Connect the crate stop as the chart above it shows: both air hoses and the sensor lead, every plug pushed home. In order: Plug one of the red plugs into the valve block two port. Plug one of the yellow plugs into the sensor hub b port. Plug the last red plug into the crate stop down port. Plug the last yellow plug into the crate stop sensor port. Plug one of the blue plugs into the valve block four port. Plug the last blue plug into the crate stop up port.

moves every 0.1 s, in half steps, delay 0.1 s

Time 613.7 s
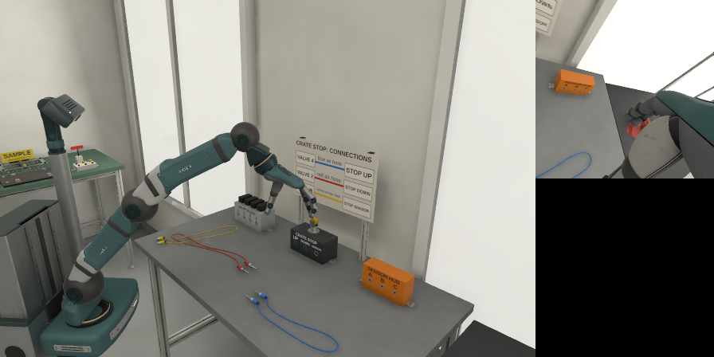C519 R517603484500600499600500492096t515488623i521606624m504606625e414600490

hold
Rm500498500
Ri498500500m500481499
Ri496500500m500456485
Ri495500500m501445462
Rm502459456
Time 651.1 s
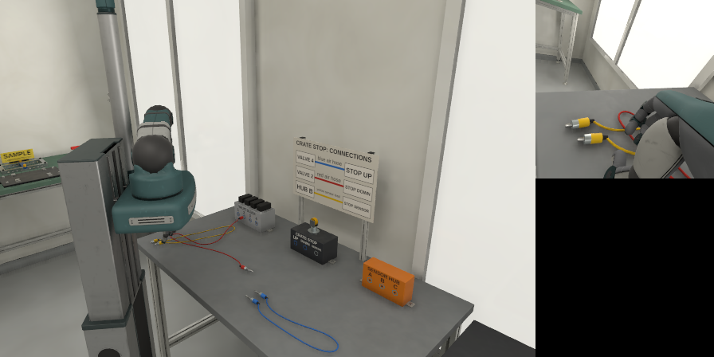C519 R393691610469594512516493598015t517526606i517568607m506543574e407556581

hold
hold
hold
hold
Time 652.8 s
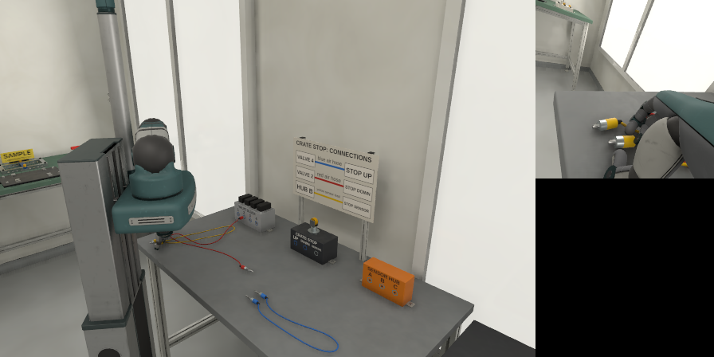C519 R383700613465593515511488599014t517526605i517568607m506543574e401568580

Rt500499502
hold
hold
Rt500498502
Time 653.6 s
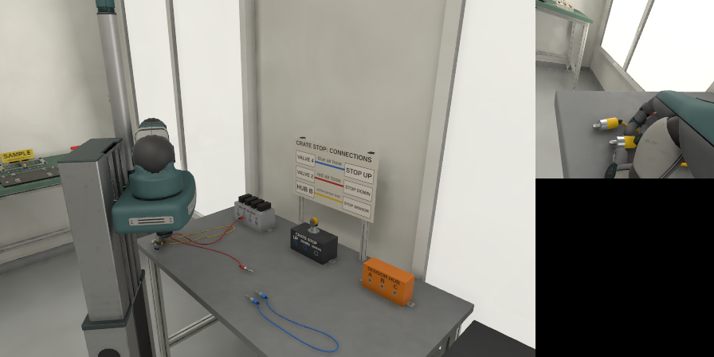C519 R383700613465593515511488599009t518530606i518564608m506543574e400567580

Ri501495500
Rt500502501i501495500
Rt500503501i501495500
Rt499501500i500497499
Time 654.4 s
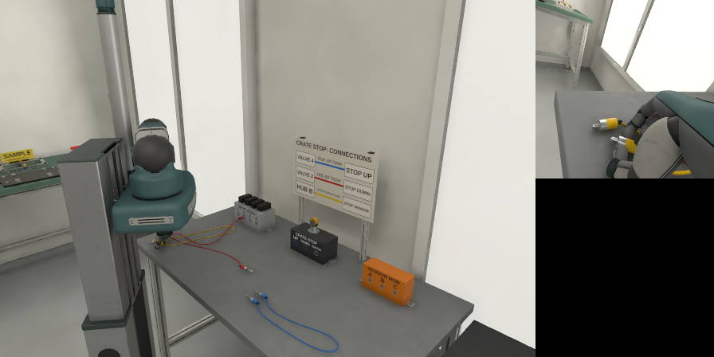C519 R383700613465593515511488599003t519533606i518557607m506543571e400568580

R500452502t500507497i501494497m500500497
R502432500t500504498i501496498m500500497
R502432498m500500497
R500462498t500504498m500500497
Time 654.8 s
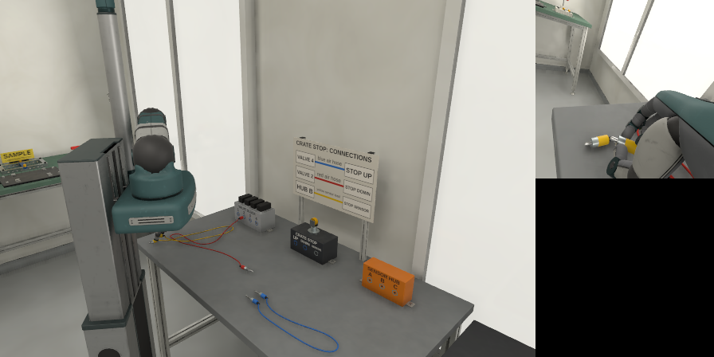C519 R383687613465593515511488599002t519533606i519558608m507543567e401555579

R498490500t499504498m500500497
Rm500500497
Rm500501498
hold
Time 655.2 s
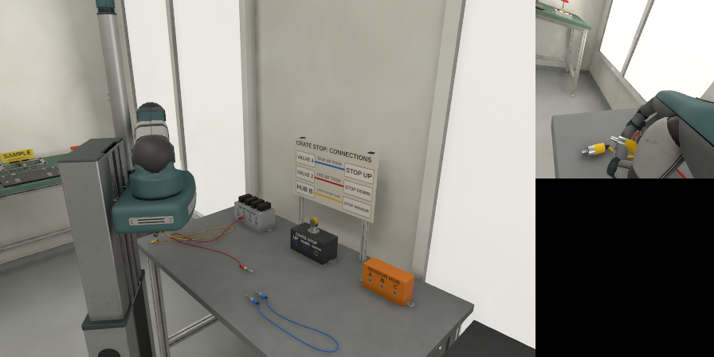C519 R383686614465593515511488599002t518533607i519558608m507544564e401553579

hold
hold
hold
hold
hold
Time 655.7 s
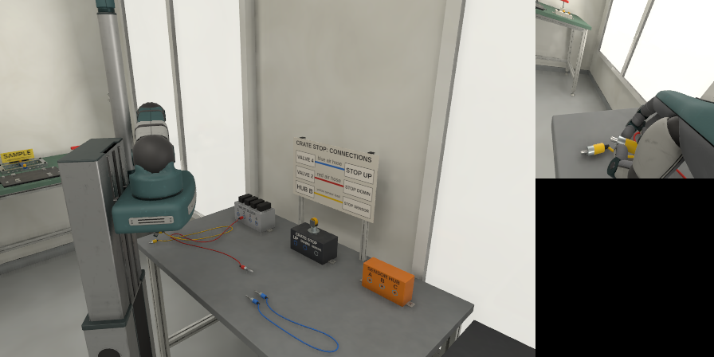C519 R383686613465593515511488599003t518533606i519558608m507544563e401553579

hold
R528484504498508500500
R557466508494516502500
R581452510492524503500
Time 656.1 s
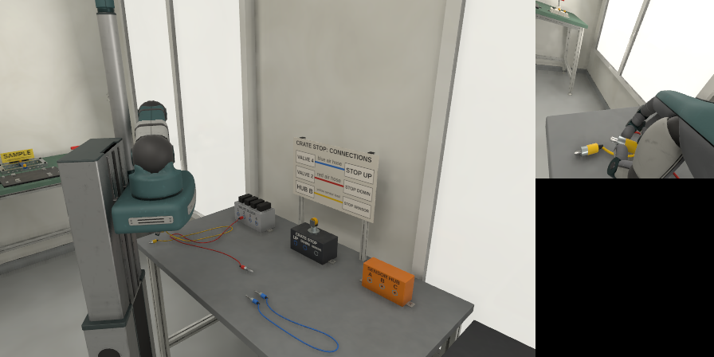C519 R388682614466593515516490598003t518533606i519558608m507544563e405549579

R595446511490528505500
R601444513490532505500t500504498m500501499
R605444510490532505500t501505497i501495497
R609446504488532505500t501506497i501494497
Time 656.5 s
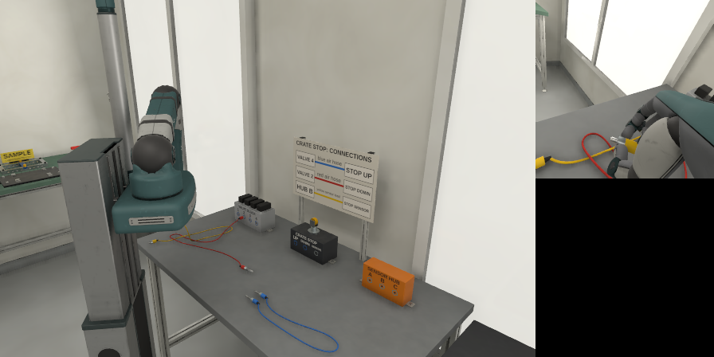C519 R409670616465592517538498592003t518533606i519558608m507545563e420536577

R610450498490532505500t500507496i501493496
R612456492490534505500t500508496i501492496
R613462486490536507500i501491496
R615468478490536507500
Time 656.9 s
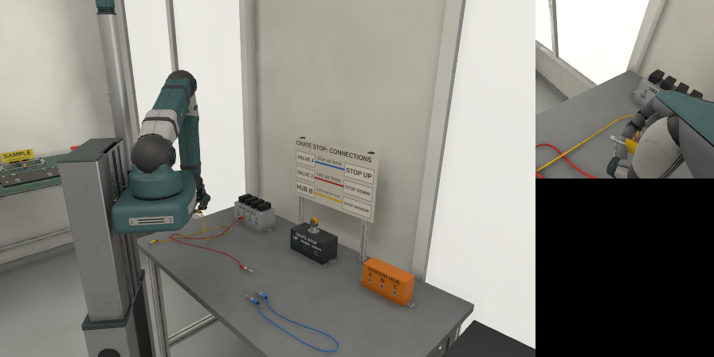C519 R429662615465592518557505582003t519534606i518557608m507545563e431527573

R616472469492534505500
R616478463492536505500
R613484456492536507500
R613488450492536507500
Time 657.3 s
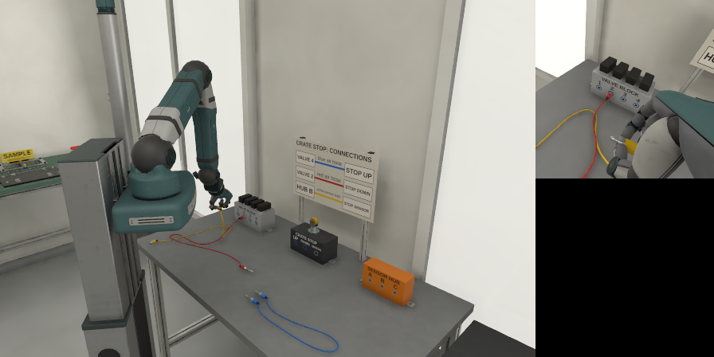C519 R455656607466591523578514561003t519534606i518557608m507545563e449518564

R610494444494536506500
R610498442494538506500
R610500440494538506500
R608500438496536506500
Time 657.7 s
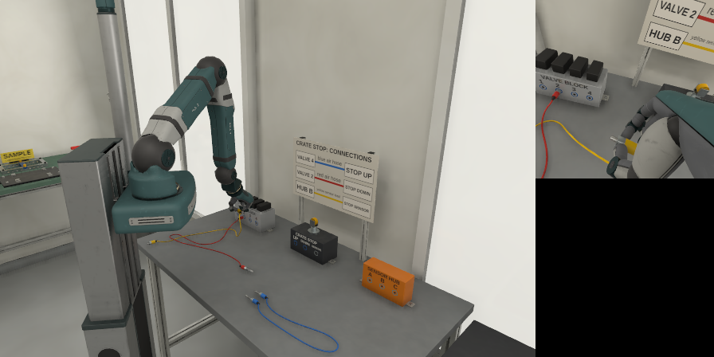C519 R477655595468590529591521537003t519534606i518557608m507545563e462516555

R608500438496536506500
R610500436496538506500
R610500436496536506500
R610502436496536506500
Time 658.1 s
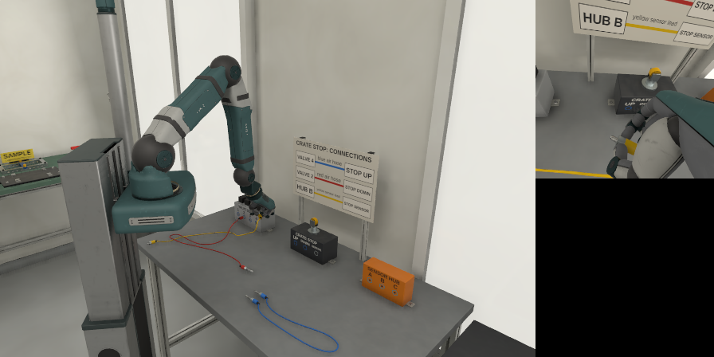C519 R499655583472589535596526511003t519534606i518557608m507545563e474515546

R608502436497536508500
R608500436497534508500
R608500436496532506500
R607500434498532506500
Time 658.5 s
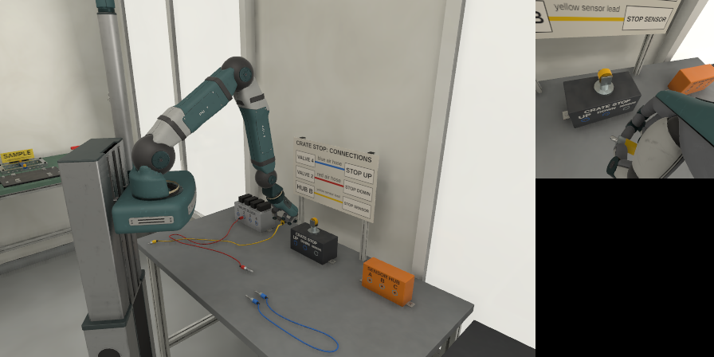C519 R521655570476588540594532486003t519534606i518557608m507545563e483517535

R605502434499530508500
R603504434499530508500
R601506430499530508500
R599514429499528508500
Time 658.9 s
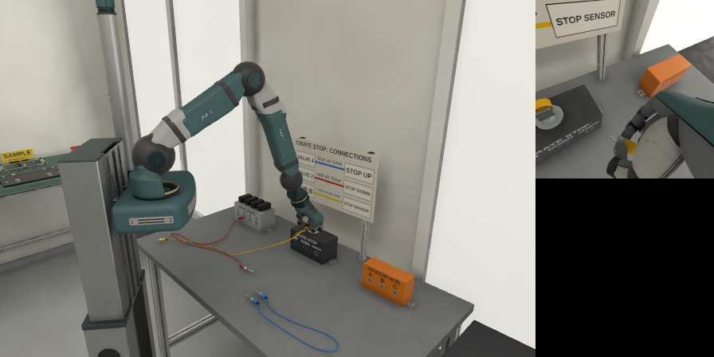C519 R542656557479587545585538465003t519534606i518557608m507545563e491521526

R595520427501528508500
R589528423501528508500
R584534420501528508500
R576544416501528508500
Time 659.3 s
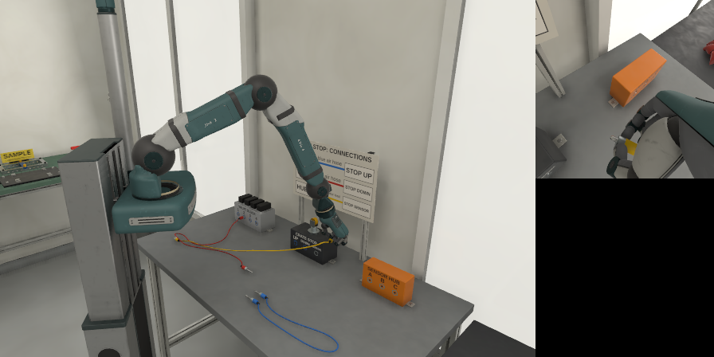C519 R561662541483586549573544448003t519534606i518557608m507545563e500531517

R568554415501528510500
R556562416501528510500
R548568416501526508500
R544572417501526508500
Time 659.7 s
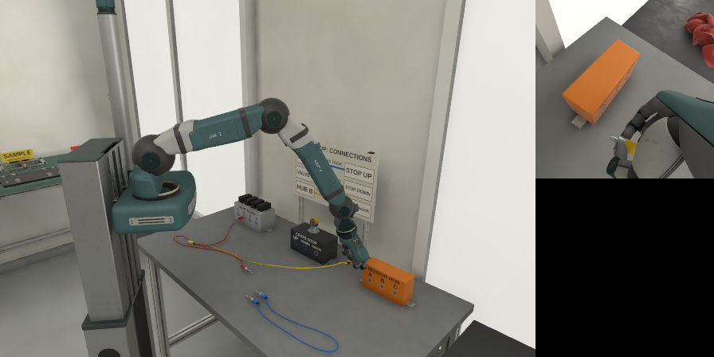C519 R574675524487584552558549435003t519534606i518557608m507545563e508547507

R547572424501524508500
R555566450503520508500
R559556480502516506500
R553538506i502491495
